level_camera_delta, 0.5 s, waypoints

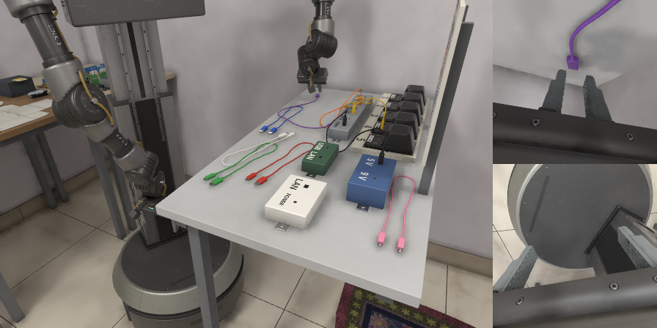R -333 733 912, -5 98 20, -94 -11 32, 110. L 273 400 1349, 30 73 62, -91 3 40, 25. Base. Camera 1239, -2 48 87, 100 4 0

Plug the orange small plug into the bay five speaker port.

R500500500 L434448427473443488489 B500500500
